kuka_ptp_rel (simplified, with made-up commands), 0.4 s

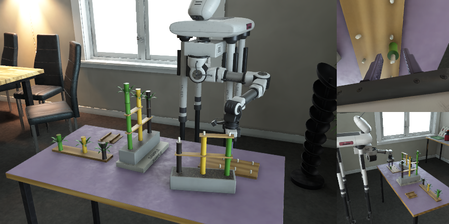R joints -101 88 100 116 97 82 55, 558 296 73, 0 0 -100, -94 -33 0, 46. Torso joints 681. Base. Camera 1856 613 761, -84 -42 -35, -45 89 -1

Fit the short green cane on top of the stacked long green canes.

PTP_REL {A1 0.27, A2 -0.82, A3 1.48, A4 -0.56, A5 1.33, A6 -1.02, A7 0.00}
